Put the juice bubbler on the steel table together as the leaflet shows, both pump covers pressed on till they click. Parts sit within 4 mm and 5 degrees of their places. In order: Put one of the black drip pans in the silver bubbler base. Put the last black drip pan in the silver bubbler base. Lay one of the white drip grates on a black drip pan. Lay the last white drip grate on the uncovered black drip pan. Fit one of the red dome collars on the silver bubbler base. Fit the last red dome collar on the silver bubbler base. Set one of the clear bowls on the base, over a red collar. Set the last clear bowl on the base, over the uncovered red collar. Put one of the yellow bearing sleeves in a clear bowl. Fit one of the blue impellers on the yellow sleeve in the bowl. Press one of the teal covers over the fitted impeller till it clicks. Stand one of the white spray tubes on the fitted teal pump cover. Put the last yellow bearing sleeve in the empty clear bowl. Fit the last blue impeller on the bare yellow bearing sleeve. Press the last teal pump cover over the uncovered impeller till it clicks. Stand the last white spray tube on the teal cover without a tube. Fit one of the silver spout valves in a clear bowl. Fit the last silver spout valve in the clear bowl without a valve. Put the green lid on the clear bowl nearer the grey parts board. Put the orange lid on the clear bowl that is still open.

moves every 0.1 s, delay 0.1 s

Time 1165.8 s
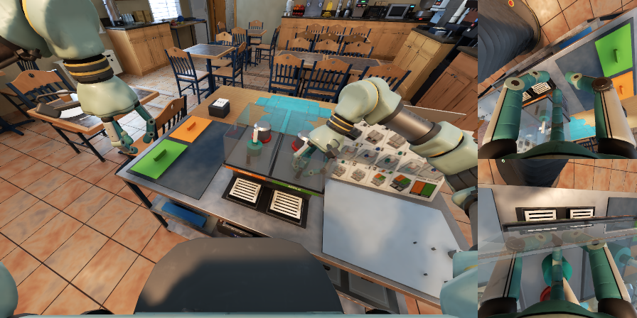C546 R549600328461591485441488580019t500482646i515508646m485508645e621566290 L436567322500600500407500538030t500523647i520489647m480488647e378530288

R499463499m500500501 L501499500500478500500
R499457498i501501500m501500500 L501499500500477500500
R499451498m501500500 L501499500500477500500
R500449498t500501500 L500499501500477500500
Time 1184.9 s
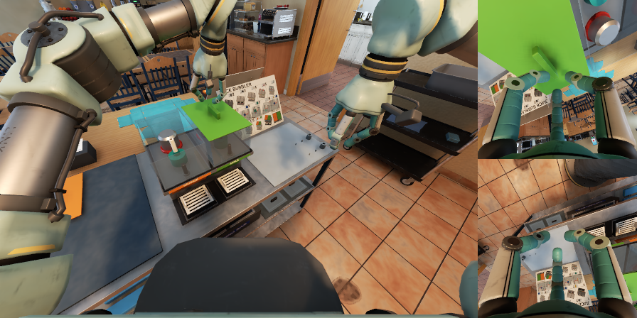C546 R561567323500600500404500529027t500478646i519510646m482511646e617531288 L472563376478594526417496444029t500523647i520489647m480488647e435523315

L436498477
L437498477500500500500
L438499476
L439499476500501500500
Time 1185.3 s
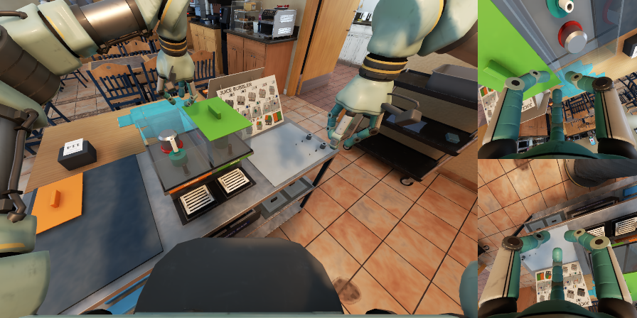C546 R561567323500600500404500529027t500478646i519510646m482511646e618531288 L450562368478594527417497444029t500523647i520489647m480488647e413522309

L438499476
L437498477
L437499477
L438499477500500500500
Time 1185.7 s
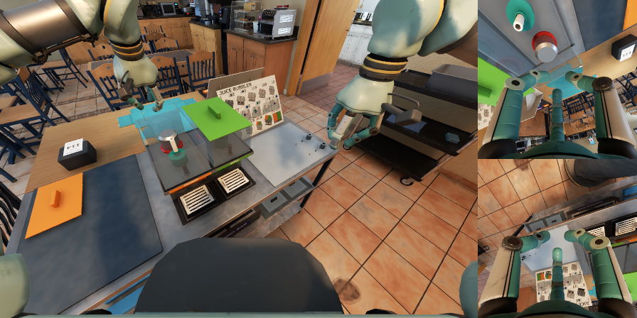C546 R561567323500600500404500529027t500478646i519510646m482511646e618531288 L428562360478594527417497445029t500523647i520489647m480488647e393524298

L439500477
L439503478
L439508479500500499500
L440515481
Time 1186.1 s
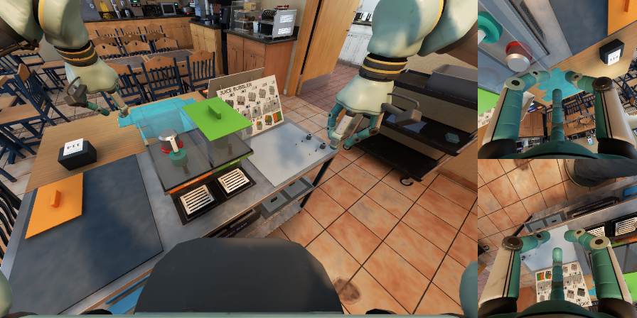C546 R561567323500600500404500529027t500478646i519510646m482511646e618531288 L406563353479594528417498445029t500523647i520489647m480488647e378527285

L441521482
L444527484
L446531485
L448535487
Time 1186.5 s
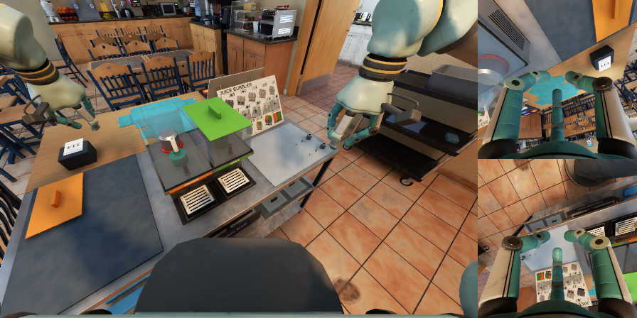C546 R561567324500600500404500529027t500478646i519510646m482511646e618531288 L385571347480594528417498445029t500523647i520489647m480488647e366536273

L449537488
L450538488501500500500
L450538488
L450538487
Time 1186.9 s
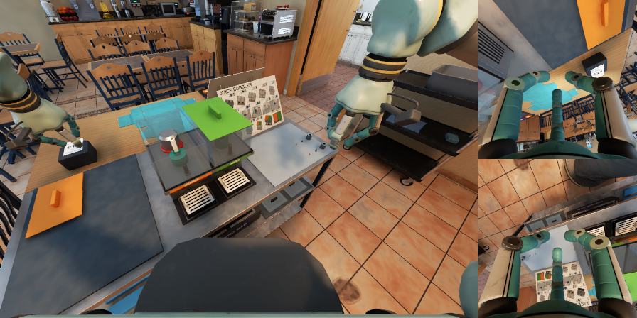C546 R561567324500600500404500529027t500478646i519510646m482511646e618531289 L366585343480594528417499445029t500523647i520489647m480488647e360545262

L451538488
L451538488500501500500
L451537488
L450537488
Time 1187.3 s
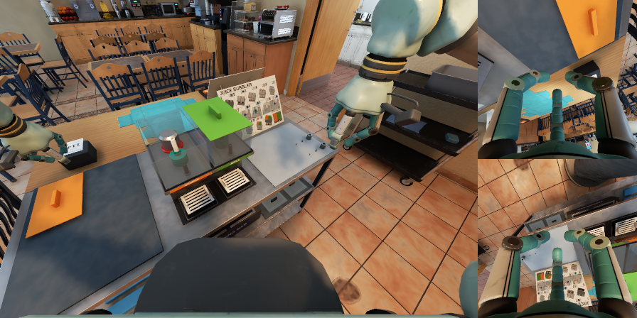C546 R561567324500600500404500529027t500478646i519510646m482511646e618531289 L348599340481594528416499446029t500523647i520489647m480488647e356552254

L450537488501500500500
L450538488
L451538487
L452537488
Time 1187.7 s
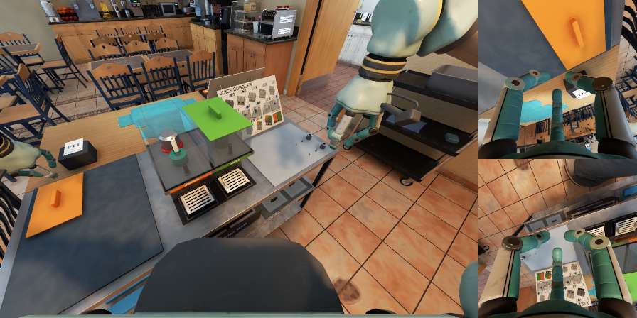C546 R561567324500600500404500529027t500478646i519510646m482511646e618531289 L330614336481594528416500446029t500523647i520489647m480488647e355556250

L455535489
L463533491
L472530493
L484527495
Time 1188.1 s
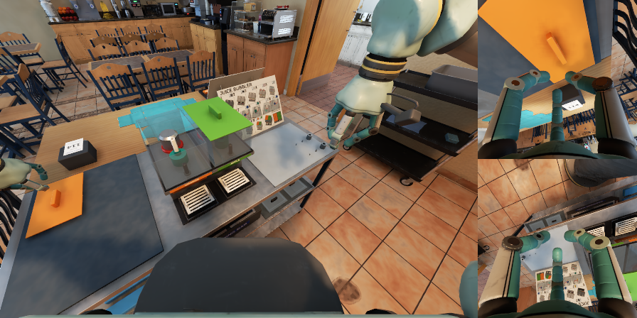C546 R561567324500600500404500529027t500478646i519510646m482511646e618531289 L315627332481594529416500446029t500523647i520489647m480488647e356559252

L492522497
L498513498
hold
hold
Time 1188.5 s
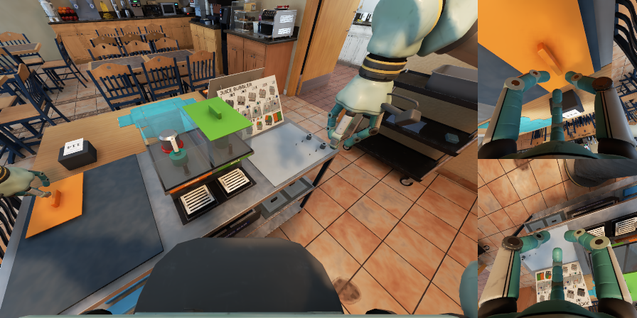C546 R561567324500600500404500529027t500478646i519510646m482511646e618531289 L311635332481594529416500446029t500523647i520489647m480488647e357562255

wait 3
L503498499
L504497500
hold
hold
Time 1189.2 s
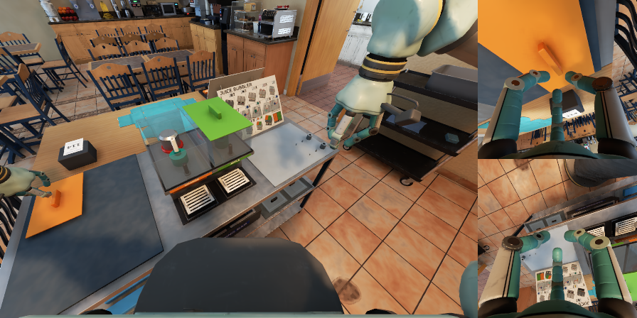C546 R561567324500600500404500529027t500478646i519510646m482511646e618531289 L312635332481594529416500446029t500523647i520489647m480488647e357562255

hold
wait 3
L503509499
L504519499500500499500
L504527498
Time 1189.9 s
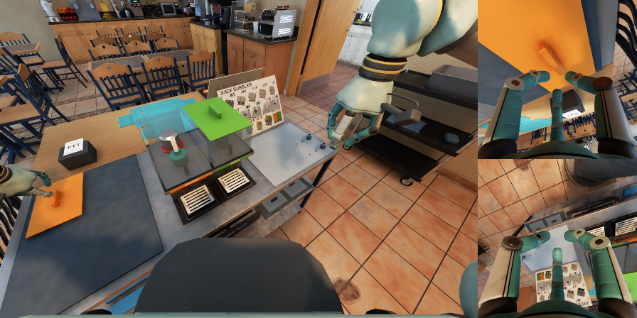C546 R561567324500600500404500529027t500478646i519510646m482511646e618531289 L312636332481594529416500446029t500523647i520489647m480488647e357562255

L502526499t500496500i496502500m504502500
L502524499t500495500i495502500m504503500
L502521499t500495500i495502500m504503500
L501512498t500495500i495503500m505503500
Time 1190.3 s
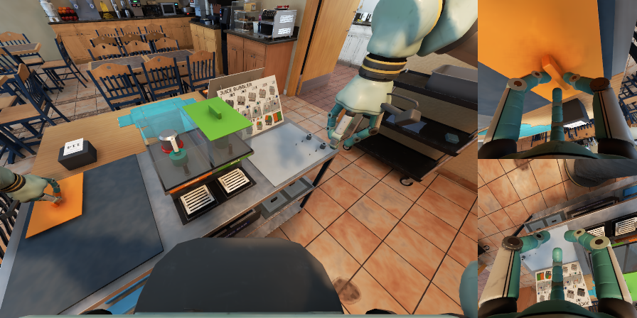C546 R561567324500600500404500529027t500478646i519510646m482511646e618531289 L313646332482594529416500446022t500519647i516490647m483490647e358566258

L501505498t500499499i499501499m501501499
Lt500490495i488508493m513508493
Lt500480489i477515483m523515483
Lt500474485i471519477m529518477
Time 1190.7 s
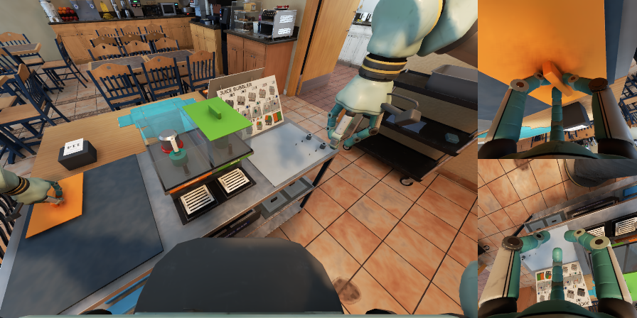C546 R561567324500600500404500529027t500478646i519510646m482511646e618531289 L313649332482594529416500446013t500517646i511492645m489492645e358568259

Lt500474484i478518481m522518481
Lt500473484i481518483m519518483
L501496499i481519483m518519483
L501487499t500474484
L501476499i482520483m518520483e498488497
